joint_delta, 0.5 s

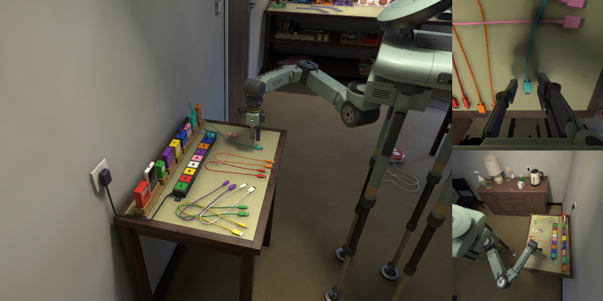R joints 44 94 -81 119 100 -96 -114, 619 112 45, -4 0 -100, 17 -99 -1, 38. Torso joints 604. Base. Camera 200 1275 872, 35 -73 -58, -90 -43 0

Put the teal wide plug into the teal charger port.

R503478464513461523499488 T502 B500500500
